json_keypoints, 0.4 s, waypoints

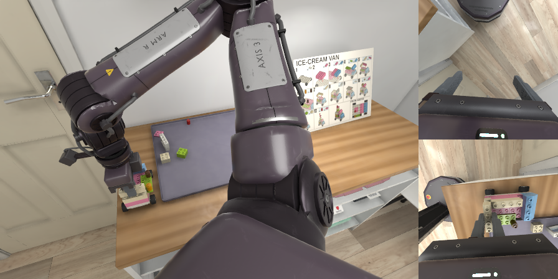R 402 -232 103, 0 0 -100, 70 -71 0, 14. L 504 90 140, 0 0 -100, 0 100 0, 110. Base. Head -63 43. Camera 93 -75 545, 33 -65 -69, -89 -45 0
{"right": {"points": [402.4, -232.5, 223.0, 390.2, -220.1, 103.0, 414.3, -244.6, 102.9]}, "left": {"points": [504.3, 89.4, 259.7, 504.1, 154.7, 139.8, 504.1, 24.7, 139.6]}, "base": [0.0, 0.0, 0.000], "head": [-1.098, 0.752]}

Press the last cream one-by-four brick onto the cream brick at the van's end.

{"right": {"points": [404.9, -234.5, 213.0, 397.7, -227.1, 93.0, 411.9, -241.6, 93.0]}, "left": {"points": [504.0, 89.8, 259.8, 503.9, 154.9, 139.8, 503.9, 24.9, 139.7]}, "base": [-0.1, 0.0, 0.000]}
